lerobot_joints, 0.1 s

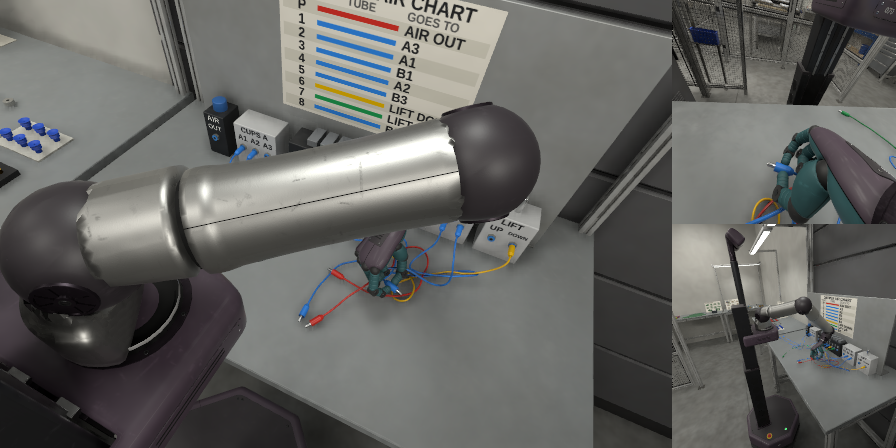R joints 57 77 47 87 118 -86 50, 372 -244 950, -10 -39 -92, -89 45 -9, 1, tips 18 34 106, 20 56 108, 7 45 62, -10 43 56, -22 42 50. Torso joints 882. Base. Camera -39 -272 1584, 61 23 -76, 42 -90 7
{"j1.pos": 56.7, "j2.pos": 77.3, "j3.pos": 47.1, "j4.pos": 87.3, "j5.pos": 118.4, "j6.pos": -86.4, "j7.pos": 50.3, "grip.pos": 1, "thumb_x.pos": 17.7, "thumb_y.pos": 34.3, "thumb_z.pos": 106.2, "index_x.pos": 20.1, "index_y.pos": 56.1, "index_z.pos": 108.0, "middle_x.pos": 6.7, "middle_y.pos": 44.8, "middle_z.pos": 62.2, "ring_x.pos": -10.5, "ring_y.pos": 42.9, "ring_z.pos": 55.7, "little_x.pos": -22.0, "little_y.pos": 41.7, "little_z.pos": 50.5, "t1.pos": 881.5, "forward.pos": 0.0, "left.pos": 0.0, "turn_left.pos": 0.0}

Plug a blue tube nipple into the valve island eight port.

{"j1.pos": 54.0, "j2.pos": 75.4, "j3.pos": 47.1, "j4.pos": 90.4, "j5.pos": 113.0, "j6.pos": -85.4, "j7.pos": 45.1, "grip.pos": 0, "thumb_x.pos": 18.7, "thumb_y.pos": 42.7, "thumb_z.pos": 101.8, "index_x.pos": 20.6, "index_y.pos": 47.9, "index_z.pos": 103.5, "middle_x.pos": 6.7, "middle_y.pos": 45.0, "middle_z.pos": 62.8, "ring_x.pos": -10.6, "ring_y.pos": 42.9, "ring_z.pos": 55.7, "little_x.pos": -21.5, "little_y.pos": 41.5, "little_z.pos": 50.9, "t1.pos": 881.5, "forward.pos": 0.2, "left.pos": 0.1, "turn_left.pos": 0.0}
